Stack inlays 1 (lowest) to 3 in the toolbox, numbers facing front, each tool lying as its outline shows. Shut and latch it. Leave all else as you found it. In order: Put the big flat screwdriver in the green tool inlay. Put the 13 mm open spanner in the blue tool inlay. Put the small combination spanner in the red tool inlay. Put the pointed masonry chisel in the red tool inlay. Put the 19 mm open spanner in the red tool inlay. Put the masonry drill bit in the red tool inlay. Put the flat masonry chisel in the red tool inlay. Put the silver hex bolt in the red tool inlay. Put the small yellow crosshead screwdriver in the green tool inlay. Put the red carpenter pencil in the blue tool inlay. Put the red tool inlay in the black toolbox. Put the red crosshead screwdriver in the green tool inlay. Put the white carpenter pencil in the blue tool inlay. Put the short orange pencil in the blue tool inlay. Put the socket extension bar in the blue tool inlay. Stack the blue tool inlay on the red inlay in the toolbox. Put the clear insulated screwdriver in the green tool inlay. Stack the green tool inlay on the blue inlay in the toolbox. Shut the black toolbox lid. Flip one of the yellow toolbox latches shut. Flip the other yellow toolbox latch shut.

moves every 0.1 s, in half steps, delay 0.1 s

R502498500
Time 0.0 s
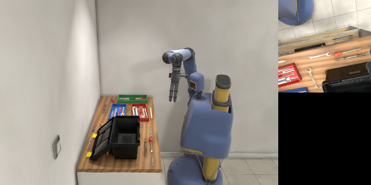C523 R566670649500600500471500404152t500408677i515590678m485590678e606625759

B500502501
B500507503
B501515506
B501523510
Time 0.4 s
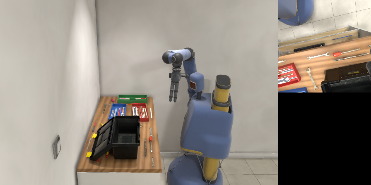C523 R566670646500600499472499404152t500408677i515590678m485590678e605625755

B501529513
B502536515
B502542518
B502548521
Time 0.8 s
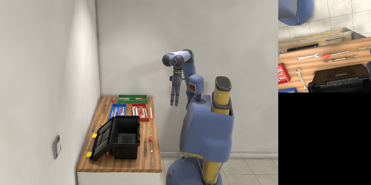C523 R565670627500600500477500403152t500408677i515590678m485590678e599625738

B502554523
B502558525
B502561527
B503565528
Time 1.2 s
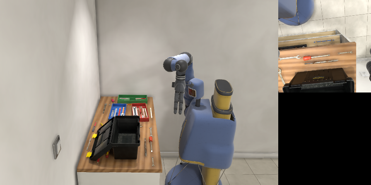C523 R566670596500600500484500401152t500408677i515590678m485590678e591625710

B503568529
B502569530
B502570530
B502570530
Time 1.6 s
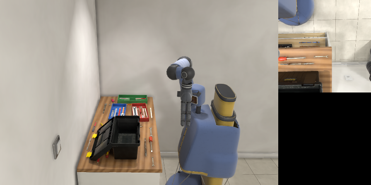C523 R570670560500600500493500400152t500408677i515590678m485590678e585625676

B502569530
B502567529
B502564528
B502561527
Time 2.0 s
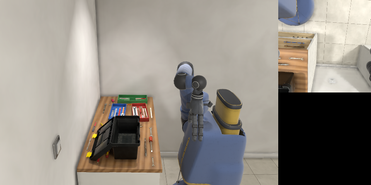C523 R577671528500600500501500400152t500408677i515590678m485590678e582625650

B502558525
B502553523
B502548520
B502542518
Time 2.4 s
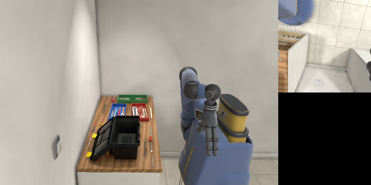C523 R586671497500600500510500400152t500408677i515590678m485590678e582625614

B502535515
B501528512
B501522509
B501514506
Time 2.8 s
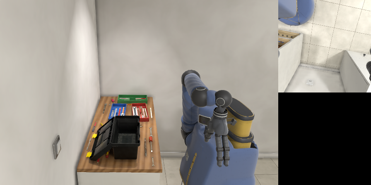C523 R592670482500600500514500401152t500408677i515590678m485590678e582625600

R502498502 B500507503
hold
hold
hold
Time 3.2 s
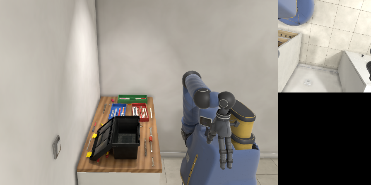C523 R592670481500600500514500401152t500408677i515590678m485590678e582625597

hold
hold
R502494502
R502486502e500490500
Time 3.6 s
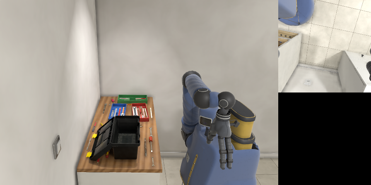C523 R592670481500600500514500401152t500408677i515590678m485590678e582625597

R502480500e502480500
R504476501e502474500
R504470501e500470500
R502462502e498464500
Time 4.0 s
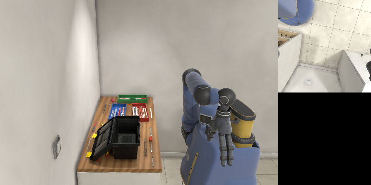C523 R592665481500600500514500401152t500408677i515590678m485590678e582620597

R502458502e496460499
R502454500e496460499
R502448500e490462498
R504450501e492462499
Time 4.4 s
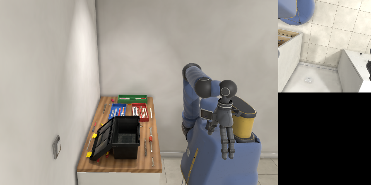C523 R592654481500600500514500401152t500408677i515590678m485590678e581611597

R502458502e498460500
R502458502e500460500
R502456500e498460500
R502458500e498460500
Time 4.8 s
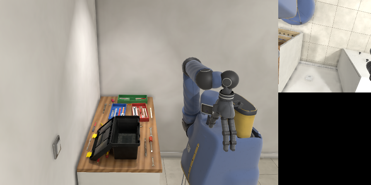C523 R592645481500600500514500401152t500408677i515590678m485590678e581602597

R502462500e502460500
R504460503e500462500
R504460503e498462500
R502460500e500460500
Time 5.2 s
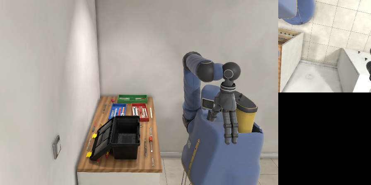C523 R592636481500600500514500401152t500408677i515590678m485590678e581593597

R502458500e498460500
R502458500e498460500
R502460502e500460500
R504458503e498460500
